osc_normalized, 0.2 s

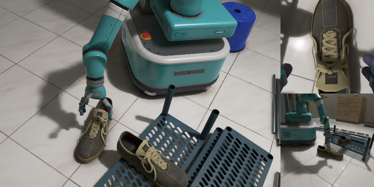R 364 -411 130, 29 -3 -96, -49 -86 -12, 92, tips 0 -54 122, 10 53 123, -10 53 123. Camera 941 -470 881, -64 24 -73, 24 96 10

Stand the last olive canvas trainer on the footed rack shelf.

[-0.008, -0.011, -0.049, -0.004, -0.002, -0.016, -0.75, 0.000, 0.000, 0.000, 0.000, 0.000, 0.000, 0.000, 0.000, 0.000]
